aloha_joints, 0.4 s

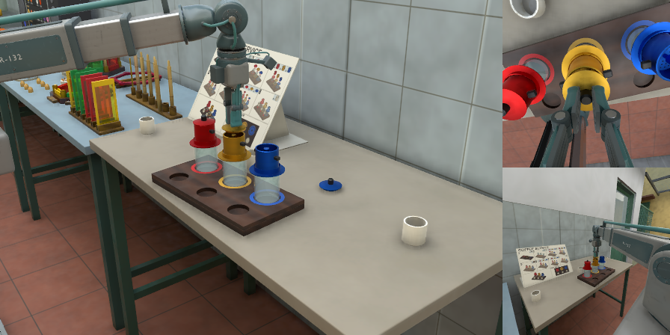R joints 30 98 88 88 0 -98 -21, 594 -316 183, 0 0 -100, -16 -99 0, 13. Torso joints 637. Base. Camera -68 -1295 585, 54 74 -41, 81 -59 -2
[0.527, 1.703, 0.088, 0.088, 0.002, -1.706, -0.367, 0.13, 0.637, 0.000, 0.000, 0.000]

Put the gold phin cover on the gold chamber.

[0.526, 1.679, 0.087, 0.087, -0.001, -1.679, -0.367, 0.07, 0.637, 0.000, 0.000, 0.000]
